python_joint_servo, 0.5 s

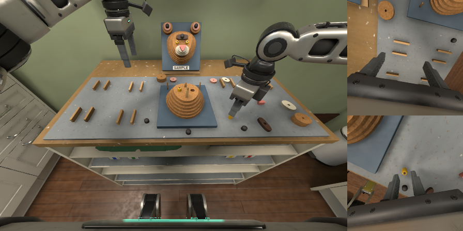R joints 112 53 -111 116 100 -82 14, 391 -214 54, 0 -1 -100, 72 -70 1, 27. L joints 99 21 -79 58 90 -107 -52, 560 160 160, 0 0 -100, -100 0 0, 90. Torso joints 342. Base. Head 0 50. Camera 117 0 350, 64 0 -77, 0 -100 0
right.servo_j([1.963, 0.930, -1.945, 2.033, 1.751, -1.426, 0.247])
right.gripper.move(0.027)
left.servo_j([1.731, 0.375, -1.374, 1.016, 1.568, -1.866, -0.915])
left.gripper.move(0.090)
torso.move(0.342)
base.move(0.000, 0.000, 0.000)
head.move(0.001, 0.872)

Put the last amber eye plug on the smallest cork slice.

right.servo_j([1.938, 0.928, -1.951, 2.028, 1.740, -1.407, 0.242])
